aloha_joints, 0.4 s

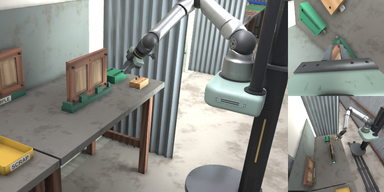R joints 41 64 63 119 -124 51 41, 608 58 135, 61 -2 -79, -65 56 -51, 25. Torso joints 478. Base. Camera -182 1504 690, 39 -83 -39, -89 -44 6
[0.712, 1.121, 1.100, 2.079, -2.166, 0.898, 0.724, 0.22, 0.478, 0.000, 0.000, 0.000]

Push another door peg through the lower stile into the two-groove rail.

[0.949, 1.224, 1.152, 2.034, -1.994, 0.860, 0.992, 0.22, 0.479, 0.000, 0.000, 0.000]
